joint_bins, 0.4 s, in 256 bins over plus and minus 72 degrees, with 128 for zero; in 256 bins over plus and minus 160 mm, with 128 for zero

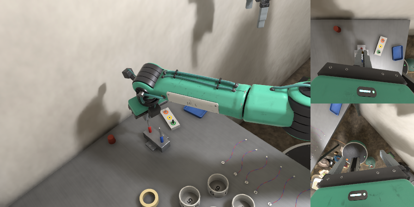R joints -27 132 44 124 -54 77 -125, 435 -249 299, 0 0 -100, 0 -100 0, 110. L joints 92 -3 -102 30 111 -71 -32, 825 -25 124, 14 -26 -96, -89 -46 0, 5. Torso joints 640. Camera 765 568 818, 3 -68 -73, -99 7 -11

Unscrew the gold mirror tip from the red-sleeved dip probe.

128 128 128 128 128 128 128 255 136 129 110 146 120 139 219 1 128
